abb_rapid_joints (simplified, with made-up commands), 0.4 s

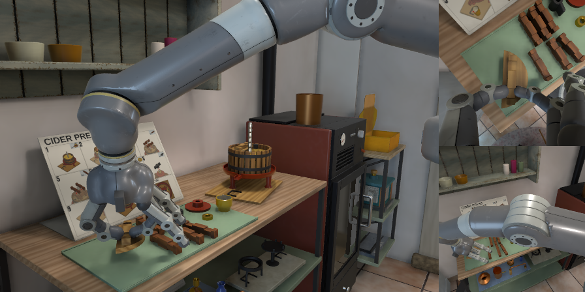R joints -64 72 -19 50 -23 72 163, 552 549 67, 28 -22 -94, -56 -83 3, 9, tips 0 -18 158, 30 107 170, 0 14 160, -30 106 171. Torso joints 705. Camera -27 891 381, 68 -70 -20, -72 -70 0
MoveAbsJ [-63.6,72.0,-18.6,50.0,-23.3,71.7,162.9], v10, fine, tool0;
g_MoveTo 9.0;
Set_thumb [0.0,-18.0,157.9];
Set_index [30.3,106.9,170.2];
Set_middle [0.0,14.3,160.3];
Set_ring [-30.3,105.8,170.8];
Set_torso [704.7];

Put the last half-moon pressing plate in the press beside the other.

MoveAbsJ [-64.8,66.2,-20.8,61.7,-22.1,66.5,167.7], v150, fine, tool0;
g_MoveTo 0.0;
Set_thumb [0.0,-6.9,152.0];
Set_index [30.3,104.4,171.6];
Set_middle [0.0,-2.7,150.4];
Set_ring [-30.3,104.1,171.7];
